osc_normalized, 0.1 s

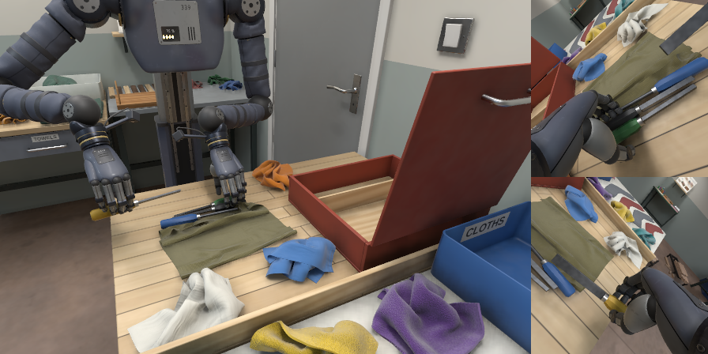R 455 -230 903, 0 0 -100, 96 28 0, 17, tips 15 31 124, 22 64 126, 4 63 125, -13 62 122, -27 60 109. L 399 24 830, -1 0 -100, -100 -8 1, 59, tips 15 -11 125, 21 -84 126, 4 -85 125, -12 -84 122, -28 -86 109. Base. Camera 1165 -195 1304, -81 37 -46, 41 91 1

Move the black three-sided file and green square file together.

[0.000, 0.000, 0.000, 0.000, 0.000, 0.000, 0.95, 0.000, 0.000, 0.000, 0.000, 0.000, 0.000, 0.000, 0.000, 0.000, 0.000, 0.000, 0.000, 0.000, 0.000, 0.000, -0.007, -0.001, -0.017, 0.000, 0.000, 0.000, -0.01, 0.000, -0.019, -0.001, 0.000, -0.046, 0.000, 0.000, -0.071, 0.000, 0.000, 0.034, 0.000, 0.001, 0.026, -0.002, 0.000, 0.000, 0.000]
